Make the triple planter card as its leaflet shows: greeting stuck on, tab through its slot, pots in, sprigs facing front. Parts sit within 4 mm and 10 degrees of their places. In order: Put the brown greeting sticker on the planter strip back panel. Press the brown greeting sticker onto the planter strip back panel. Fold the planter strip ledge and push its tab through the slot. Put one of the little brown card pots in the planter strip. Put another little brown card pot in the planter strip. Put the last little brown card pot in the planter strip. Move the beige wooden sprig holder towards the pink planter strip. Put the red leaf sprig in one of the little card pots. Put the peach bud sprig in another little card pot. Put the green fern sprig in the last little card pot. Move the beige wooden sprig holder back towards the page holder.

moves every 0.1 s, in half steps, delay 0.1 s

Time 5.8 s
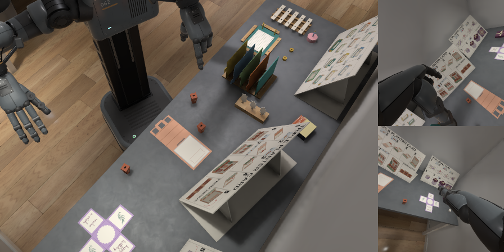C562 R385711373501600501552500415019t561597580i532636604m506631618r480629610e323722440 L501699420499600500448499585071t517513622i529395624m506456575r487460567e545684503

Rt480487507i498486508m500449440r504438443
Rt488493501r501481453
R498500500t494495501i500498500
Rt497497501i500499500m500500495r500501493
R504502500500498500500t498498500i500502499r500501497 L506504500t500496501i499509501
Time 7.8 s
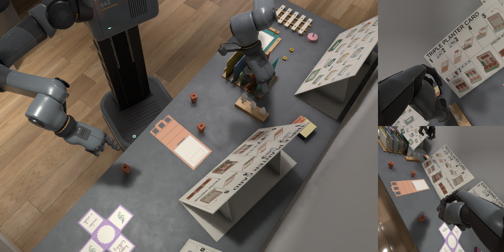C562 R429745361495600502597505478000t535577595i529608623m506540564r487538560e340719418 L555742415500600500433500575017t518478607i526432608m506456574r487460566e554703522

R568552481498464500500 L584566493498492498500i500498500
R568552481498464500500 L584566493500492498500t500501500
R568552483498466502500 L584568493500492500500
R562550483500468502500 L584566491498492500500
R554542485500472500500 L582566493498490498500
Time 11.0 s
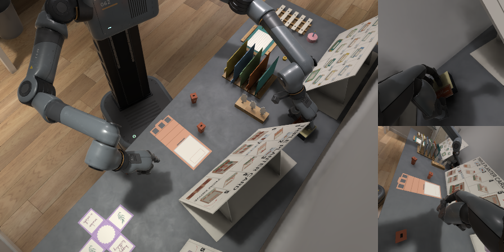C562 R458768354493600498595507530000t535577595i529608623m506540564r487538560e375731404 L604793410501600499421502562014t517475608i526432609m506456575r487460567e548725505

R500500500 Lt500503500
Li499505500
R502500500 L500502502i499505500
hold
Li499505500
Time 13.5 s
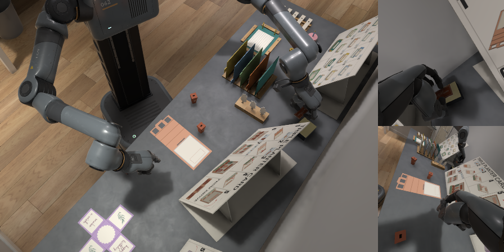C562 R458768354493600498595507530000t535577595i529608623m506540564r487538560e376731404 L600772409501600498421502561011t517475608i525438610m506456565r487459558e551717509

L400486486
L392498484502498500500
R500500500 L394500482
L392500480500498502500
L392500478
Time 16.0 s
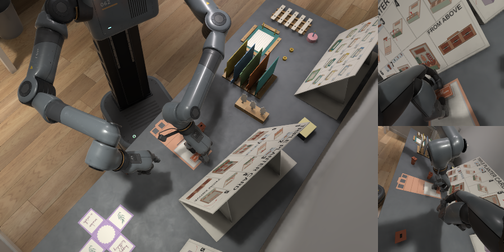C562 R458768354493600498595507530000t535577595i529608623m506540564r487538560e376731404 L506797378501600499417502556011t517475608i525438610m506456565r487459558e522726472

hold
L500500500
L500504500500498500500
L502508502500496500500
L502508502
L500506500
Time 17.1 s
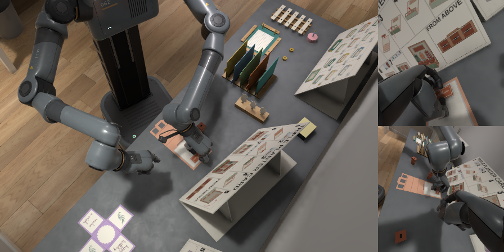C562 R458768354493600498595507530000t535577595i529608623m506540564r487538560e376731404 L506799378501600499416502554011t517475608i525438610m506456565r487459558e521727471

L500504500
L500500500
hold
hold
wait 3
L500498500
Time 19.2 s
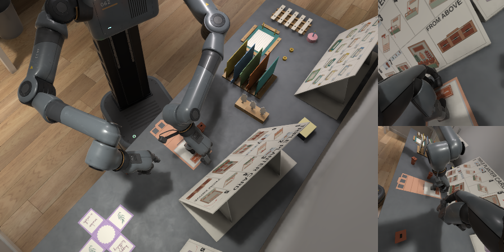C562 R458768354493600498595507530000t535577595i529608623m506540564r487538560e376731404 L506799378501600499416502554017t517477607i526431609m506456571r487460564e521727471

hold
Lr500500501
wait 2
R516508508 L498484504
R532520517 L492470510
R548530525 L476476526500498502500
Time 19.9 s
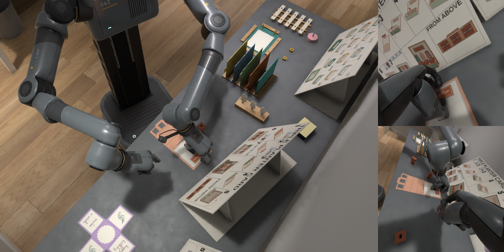C562 R459769354493600498595507530000t535577595i529608623m506540564r487538560e376732404 L506798378501600499416502554017t517477608i526431609m506456574r487460566e522727471

R559536531 L457492543500498504500
R569542535 L443500559500500506500
R571544535 L435500567500500506500
R573546537 L431498571500498506500
R571544535 L429498573500498506500e510512512
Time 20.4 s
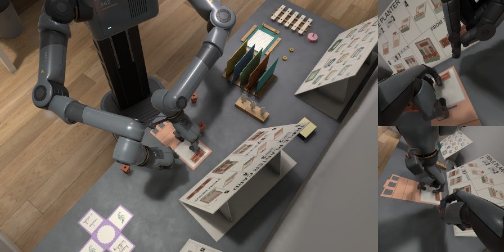C562 R476779362493600498595507530000t535577595i529608623m506540564r487538560e386737405 L494795390498600498416499554017t517477608i526431609m506456574r487460566e527726475

R559538531 L427498571500500508500e506516510
R548534525 L429498569500500508500e500516506
R530532515 L441500559502500506500
R516528508 L449504549502500504500
R506518504 L465512533
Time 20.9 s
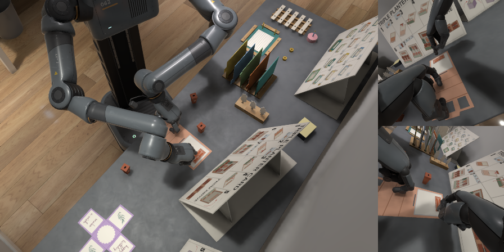C562 R491790370493600498595508530000t535577595i529608623m506540564r487538560e397741407 L475794409492600497415494553017t517477608i526431609m506456574r487460566e528729477

L478518520500500502500
L490514510
hold
hold
hold
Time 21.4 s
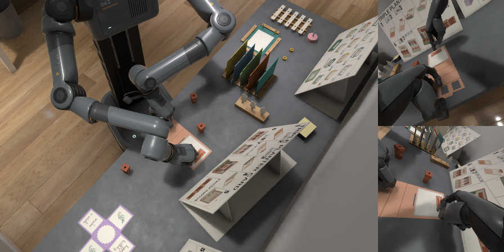C562 R491792370493600498595507530000t535577595i529608623m506540564r487538560e397742408 L470797414490599497415493553017t517477608i526431609m506456574r487460566e527731477

hold
R500508500
R500522500
R500526500
R500520500
R500516500i500503498
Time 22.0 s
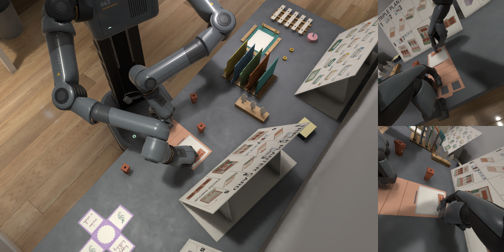C562 R491796370493600498595507530000t535577595i529608623m506540564r487538560e398743409 L470797414490599497415493553017t517477608i526431609m506456574r487460566e527731477

R500516500
R500518500i500502498
R500520500i500503497
R500520500
R500520502i500502497
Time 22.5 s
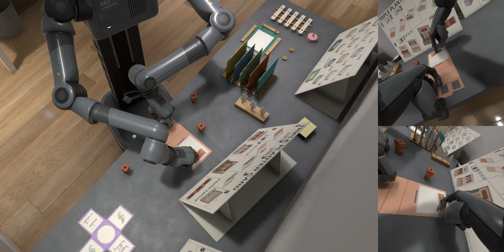C562 R491797370495600498595505530000t535577595i529610622m506540564r487538560e398744409 L469797414490599497415493553017t517477608i526431609m506456574r487460566e527731477

R500522502i500501497
Ri500499498
R502520502i500497499
Ri500498500
Ri500499501 L502500498
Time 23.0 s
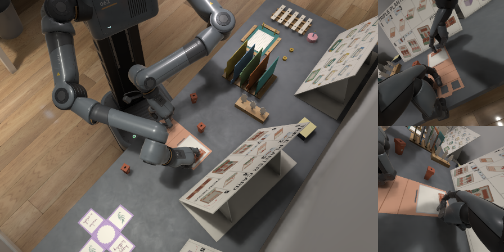C562 R492798370496600499595504530000t535577595i530611617m506540564r487538560e398744409 L469797414490599497415493553017t517477608i526431609m506456574r487460566e527731477

Ri500499502
hold
Ri500498503
R500522500
hold
R500524502i500497502
hold
R500526502i499495503
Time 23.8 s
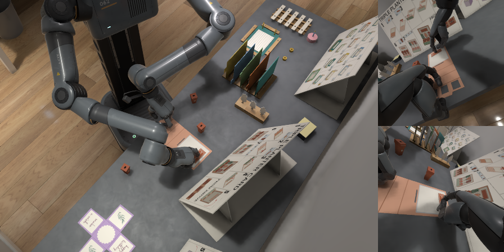C562 R491798370497600499595503530000t535577595i530611619m506540564r487538560e398744409 L469797414490599497415493553017t517477608i526431609m506456574r487460566e527731477

Ri500497502
R500526502498500510500i500497502
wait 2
Li500501501
Li500503499
hold
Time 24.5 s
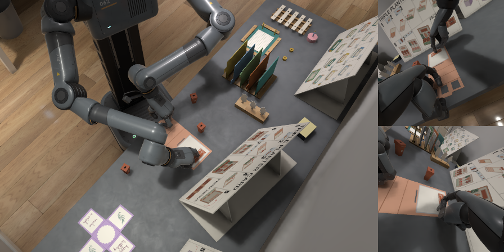C562 R491798370498600500595502530000t535577595i530611620m506540564r487538560e397745409 L469797414490599497415493553016t517476608i526431609m506456574r487460566e527731477

Li500503499
Li500503499
hold
Ri500496502 Li500503499
Li500503499
hold
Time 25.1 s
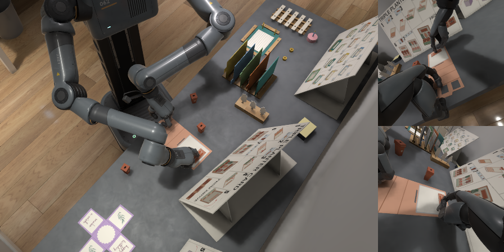C562 R491798370498600500595502530000t535577595i530611621m506540564r487538560e397745409 L469797414490599497415493553014t517476608i526436607m506456574r487460566e527731477

Ri500497501 Li500503499
Ri500496501 Li500502499
Li500502499
Li500502499
Li500502499
L504504496i500502499
L506504494i500502499
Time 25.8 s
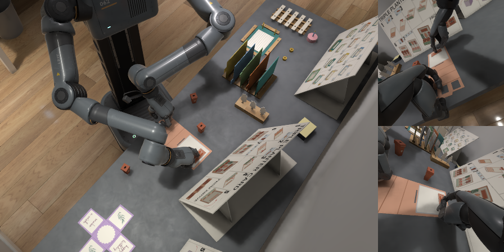C562 R492798370498600500595502530000t535577595i530610620m506540564r487538560e397745409 L469797414490599497415493553011t517476608i525441605m506456574r487460566e527731477

L506504496i500502499
Li500502499
Li500502499
Li500502499
Li500502499
L504506498i500502499
L504510498i500502498
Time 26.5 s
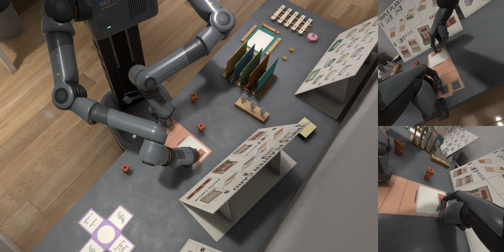C562 R492798370498600500595502530000t535577595i530610620m506540564r487538560e398745409 L470797414490599497415493553009t517476608i525445603m506456574r487460566e527731477

L506510498i500502498
L504508498i500502498
L504508496i500502498
L502508496i500502498
L504506498i500502498
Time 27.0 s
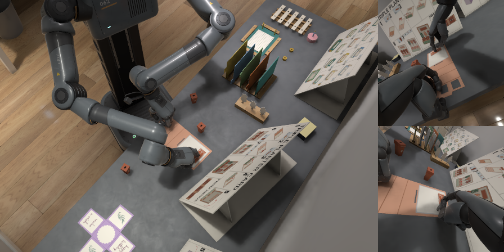C562 R492798370498600500595502530000t535577595i530610620m506540564r487538560e397745409 L470799414490599497415493553008t517476608i525448601m506456574r487460566e527732477

L504506498i500502498
Ri500495502 L504508498i500502498
Li500502498
L504506496i500502498
L504508496i500502498
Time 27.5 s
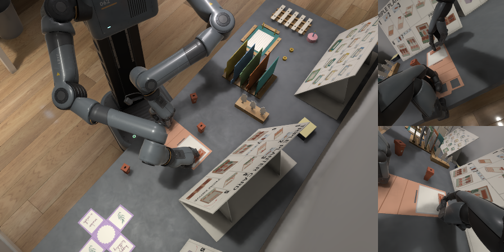C562 R492798370498600500595502530000t535577595i530610621m506540564r487538560e398745409 L470800414490599497415493553006t517476608i524451597m506456574r487460566e527732478

Li500502498
L504502498i500502498
Li500502498
Li500502498
Li500502498
Li500502498
Li500502498
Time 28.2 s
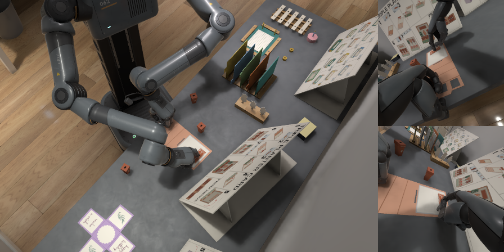C562 R492798370498600500595502530000t535577595i530610621m506540564r487538560e398745409 L470800414490599497415493553004t517476608i524456593m506456574r487460566e527732478

Li500502498
Li500502498
Li500501498
Li500501498
Li500501498
Li500501498
Li500501498
L504504496i500501498
L506504494i500501498
L506502492i500501498
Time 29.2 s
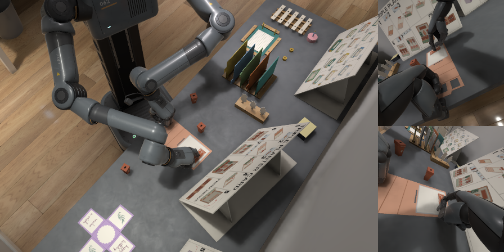C562 R492798370498600500595502530000t535577595i530610621m506540564r487538560e398745409 L470800414490599497415493553002t517477608i524460587m506456574r487460566e527732478

L508502492i500501498
L508504494i500501498
L508504494i500501498
L508502492i500501498
L508502492i500501498
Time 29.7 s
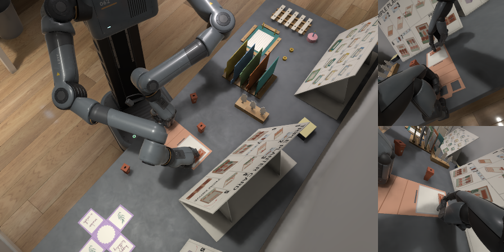C562 R492798370498600499595502530000t535577595i530610621m506540564r487538560e398745409 L471800413490599497415493553002t517477608i524461584m506456574r487460566e527732478

L508504492i500501498
Li500501498
Ri499494502 Li500501498
L506502494i500501498
L508500494i500501498
R500526500 L508498494i500501498
L506494494i500501498
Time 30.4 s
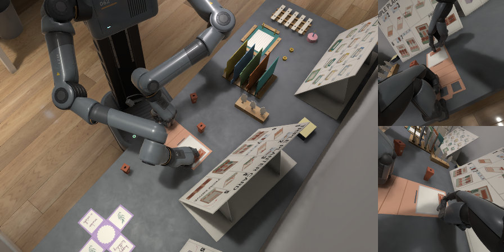C562 R492798370498600499595502530000t535577595i530610621m506540564r487538560e398745409 L472800413490599497416493553002t516478609i524463580m506456574r487460566e527732478

L506492494i500501498
L506492492i500501498
L506492492i500501498
Li500501498
L508498494i500501498
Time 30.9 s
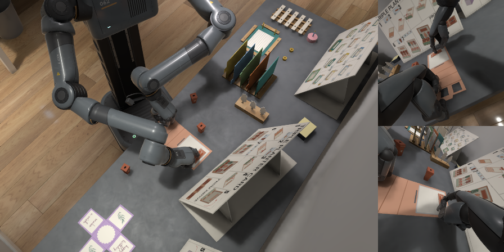C562 R492798370498600499595502530000t535577595i530610621m506540564r487538560e398745409 L472798413490599497416493553001t516478609i524464577m506456574r487460566e528730478

Li500501498
Li500501498
Li500500498
hold
hold
L506488492i500500499
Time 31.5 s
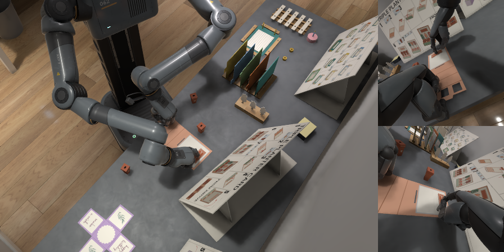C562 R492798370498600499595502530000t535577595i530610621m506540564r487538560e398745409 L472797413490599497416493553001t517478609i524465573m506456574r487460566e528730478

L508476490502500500500
L510472490
L512474488i500499499
L514474486
Ri500495502 L516474484
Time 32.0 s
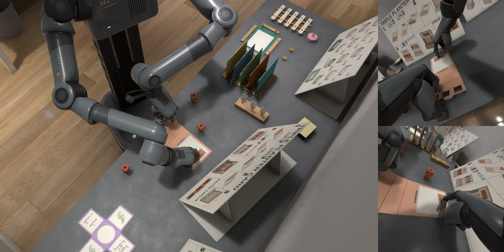C562 R492798370498600500595502530000t535577595i530610621m506540564r487538560e398745409 L473790411490600498416493553000t517478608i524465572m506456574r487460566e529727477

L518474482i500499499
L520478480
L522480478
L524480476i500500499
L526484476
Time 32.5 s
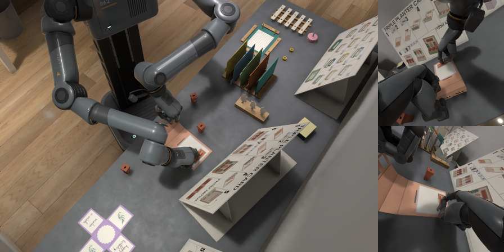C562 R492798370498600500595502530000t535577595i530610621m506540564r487538560e398745409 L478783407490600498416493553000t517477608i524464571m506456574r487460566e531723477

L526488476i500500499e504500504
L526490474e502500502
L526494476
L518498482i500499500
L506502494
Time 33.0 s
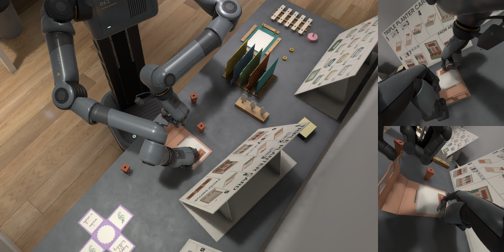C562 R492798370498600500595502530000t535577595i530610621m506540564r487538560e398745409 L484780401490600498416493553000t517477608i524464570m506456574r487460566e532721478

L486504512
L472504526i500500499
L461502531498506496500i500500499
L459498529496512490500
L468494521494518484500i500499499
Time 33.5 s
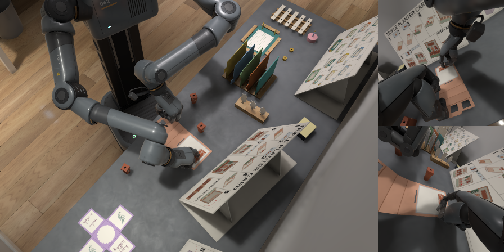C562 R492798370498600500595502530000t535577595i530610621m506540564r487538560e398745409 L477780407492600497417495556000t517477608i524463569m506456574r487460566e531721478

L476490510492524482500
L482488506492526480500
L486488504492524482500
L490492500494518486500i500499499e490466488
L496496500496512490500e492466490
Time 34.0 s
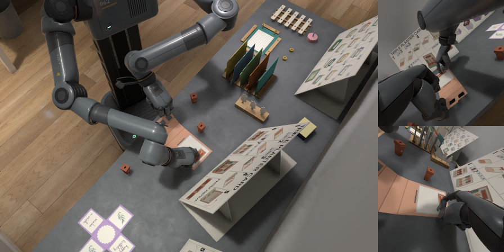C562 R492798370498600500595502530000t535577595i530610621m506540564r487538560e398745409 L471776410508599489431514572001t517477608i524462568m506456574r487460566e529716474

L500498498498508496500
hold
L504502496500500500500i500499499
hold
Ri500495501
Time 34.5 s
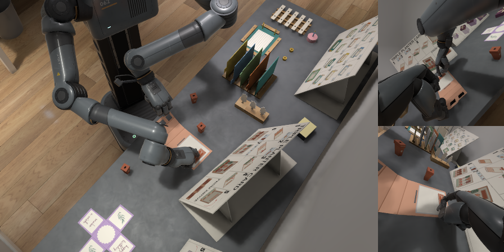C562 R492798370498600500595502530000t535577595i530610621m506540564r487538560e398745409 L470775410511598487436517574002t517477608i524461567m506456574r487460566e528712473

hold
hold
Ri499494502 Lt500502504i499503512m500500505
Ri499493502 Lt500512512i499495540m500498521
Lt500525515i502465557m500477541
Ri499493503 Lt500532510i505433544m500445544
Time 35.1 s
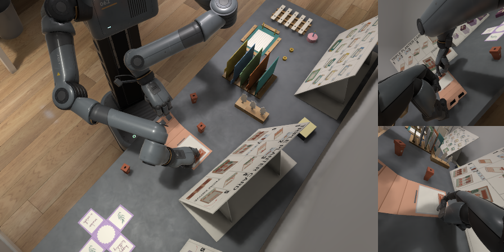C562 R492798370498600500595502530000t535577595i530610620m506540564r487538560e398745409 L470775410512598487435517574002t517479613i524464581m506457581r487460566e528712473

Li505440518m500446528
Li503464499m500458509
Ri499494502 Lt500505499i501488497m500481500
Ri499495502
hold
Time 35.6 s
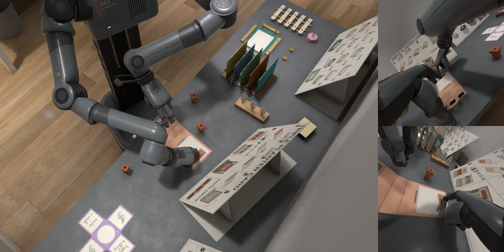C562 R492798370498600500595502530000t535577595i529610621m506540564r487538560e398745409 L470776410512598487435517574096t517511622i529395624m506396625r487460566e528712473

Li500499500
hold
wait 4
L504504498t500497501i500501500
L504510498t500488502i499506501m500506500
L502518498t500482502i499511501m500511500
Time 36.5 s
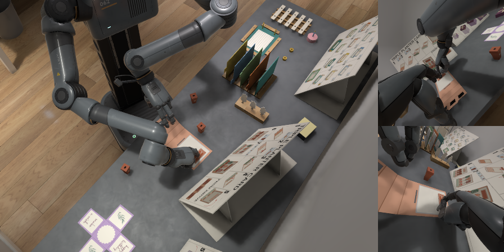C562 R492798370498600500595502530000t535577595i530610620m506540564r487538560e398745409 L470776410512598487435517574096t517513622i529395624m506394625r487460566e528712473

L502520496500498500500i499510500m500511500
L502520496498498498500t500490500m500511500
Ri499494503 L502520498t500490500i499506499m500511500
L502522498t500487500i499509500m500511500
L502522498500500500500t500488500i499510500m500512500
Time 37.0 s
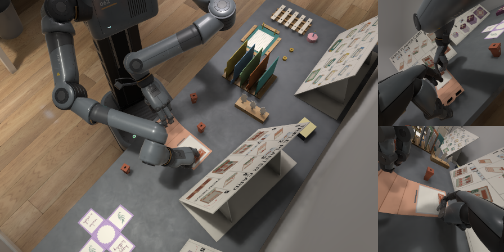C562 R492798370498600500595502530000t535577595i530610621m506540564r487538560e398745409 L470780410513598486435519574066t517492624i527410625m506409625r487460566e527714472

Ri500496502 L504522496t500490500i499510500m500512500e492494494
Ri500495502 L504520496498498500500t500492499i499510499m500512499e490490492
L502518496t500491499i499512499m500513499e490490492
L502516498500500500500t500492500i499512500m500511500
Ri500495501 L504512496t500499500i500502500m500501500
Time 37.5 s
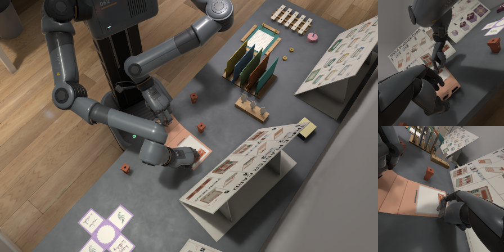C562 R492798370498600499595502530000t535577595i530610621m506540564r487538560e398744409 L470785411513598485434520573033t517477623i526426625m506428624r487460566e525713471

Ri500496501 L504514496500500500500i500501500m500501500
Ri500495501 L504514496t500501500i500501500m500501500
Ri500496501 L504512496t500496499i500505499m500504499
Ri500495501 L504510496t500499500i500502500m500502500
L504512496t500499500
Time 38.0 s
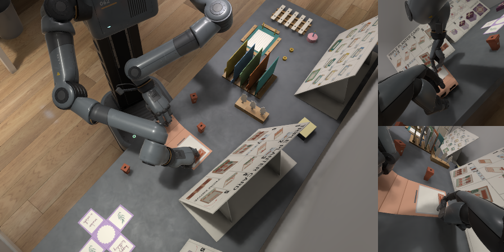C562 R492798370498600500595502530000t535577595i530610621m506540564r487538560e398744409 L470788410514598485435521573025t517474623i525433625m506433624r487460566e524714470

L506510494t501496500i500501500m500502500r500500499
Ri499494502 L510496490t500501500i500499500m500500501r500500501
Ri499493502 L514480488t500497499i500502499m500502499r500500499
L516472486t500501500i500501500m500499500r500500501
L516472484t500497500m500502499r500500499
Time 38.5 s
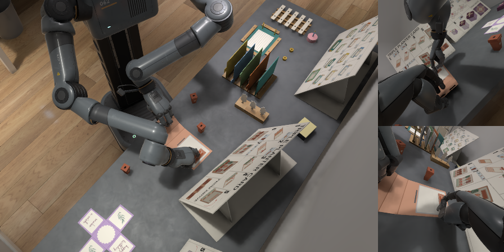C562 R492798370498600500595502530000t535577595i530611620m506540564r487538560e398744409 L472787409514598485435520573021t517472623i525434624m506435625r487460566e525713471

Ri499492503 L514476486t500495499i500502500m500503499r500500498
L512478488r500500497
L508486492t500502501i500500501m500498501r500500501
hold
Ri499492503 Li500499500
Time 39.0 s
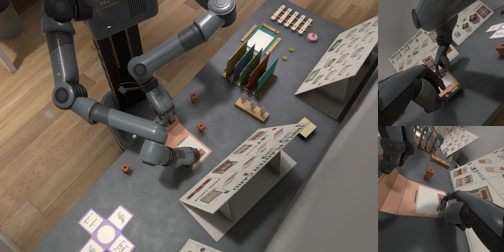C562 R492798370498600500595502530000t535577595i530610620m506540564r487538560e398744409 L474780406514598485435520573015t517468623i525436624m506438623r487460564e527709472

Lt500501500m500499500
hold
Ri499493503 Lt500496500i500503500m500503500
Lt500494500i500504500m500505500
hold
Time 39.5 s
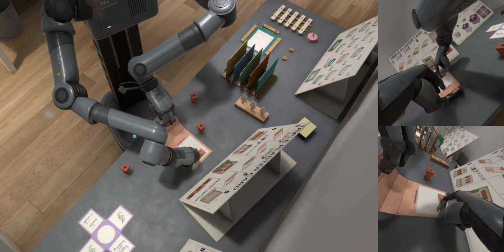C562 R492798370498600500595502530000t535577595i529610621m506540564r487538560e398744409 L474780407514598485435520573018t517470624i525436624m506436625r487460566e527709472

Lt500494500i500505500m500505500
Lt500495500m500505500
Lt500495500i500504500m500505500
Lt500494500i500505500m500505500
Lt500494500i500505500m500505500
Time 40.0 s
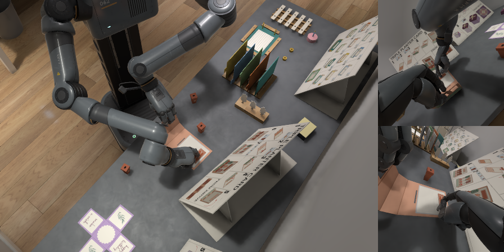C562 R492798370498600500595502530000t535577595i530610621m506540564r487538560e398744409 L474780407514598485435520573003t517463624i524442625m506444625r487460566e527709472

Li500505500m500504500
Lt500496498i500501499m500501499
Lt501492497i500502499m500502498r500500499
Ri499493502 Lt501488495i500504498m500504497r500500497
hold
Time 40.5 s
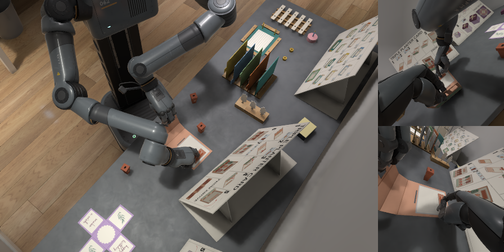C562 R492798370498600500595502530000t535577595i530610621m506540564r487538560e398744409 L474780407514598485435520573000t517460624i524445625m506446624r487460566e527709472

Li500506498m500505498r500500497
Lr500500497
hold
L504506496506500504500r500500497
L504510496514500510500
L504516496520500518500r500499497
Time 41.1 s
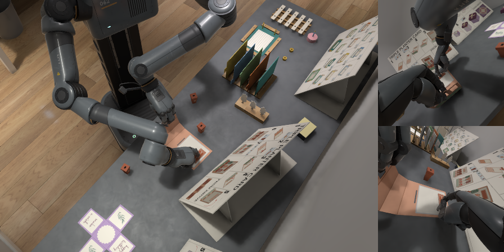C562 R492798370498600500595502530000t535577595i530610620m506540564r487538560e398744409 L474781407512599488434517573000t516459623i524445625m506447624r487460560e527709472

L504520496524500522500
L506520494526500524500
Ri499494503 L506522496528500524500t502489497r500499498e514528514
L504524496530500527500
L504526494528500526500
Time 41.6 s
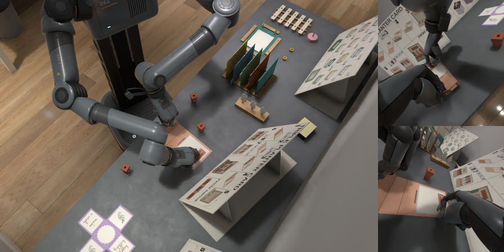C562 R492798370498600500595502530000t535577595i530610621m506540564r487538560e398744409 L473786407491599511434486574000t517460624i524445625m506447624r487458557e530714475

L506524494526500524500
Ri499493502 L506522494524500520500
Ri499493502 L512520490518500514500
L516520486512500510500
Ri499495502 L514514488
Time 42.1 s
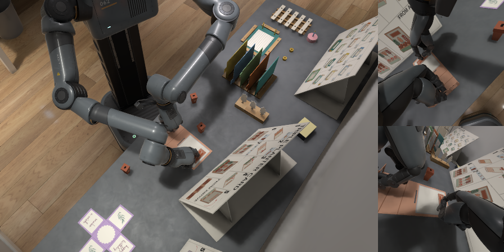C562 R492798370498600500595502530000t535577595i530610621m506540564r487538560e398745409 L474790406473591530439459568000t517459624i524445625m506447624r487458556e530720476

Ri499494502 L508504494
L510486492
Ri499495501 L518466484498500498500
Ri499494502 L528456474494500496500
L537456469494500494500
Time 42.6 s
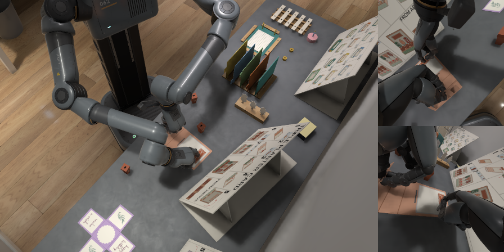C562 R492798370498600500595502530000t535577595i530611620m506540564r487538560e398745409 L477786404473591531439459568000t517459624i524445625m506447625r487458556e530719476

L539466467
Ri499493502 L533480471
L520494482
L508500494498500498500
L490506510494500496500
